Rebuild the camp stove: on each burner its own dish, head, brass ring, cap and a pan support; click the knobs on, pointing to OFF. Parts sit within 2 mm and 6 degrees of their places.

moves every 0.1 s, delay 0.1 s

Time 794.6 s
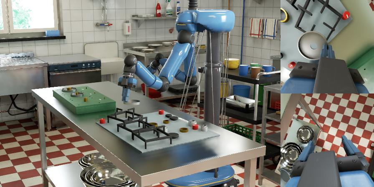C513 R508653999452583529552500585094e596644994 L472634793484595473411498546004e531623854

L460499535500512500500
L460500535501512500500
L460500536501513499500
L460499536501513499500
L460499536501512499500
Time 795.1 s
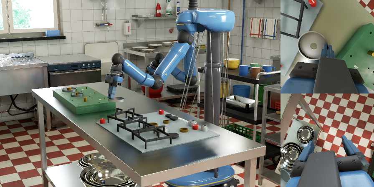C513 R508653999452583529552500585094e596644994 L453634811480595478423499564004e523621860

L461499537501512498500
L462499537501512497500
L461499536501512498500
L461499536501512499500
L461499535501512499500
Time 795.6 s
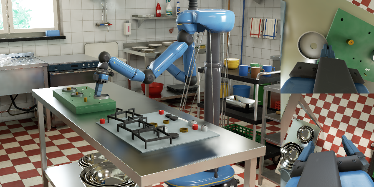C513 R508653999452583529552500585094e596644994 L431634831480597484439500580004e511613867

L462499534500512500500
L465499532500510500500
L470499528500509500500
L476498522500508501500
L483499516500505501500
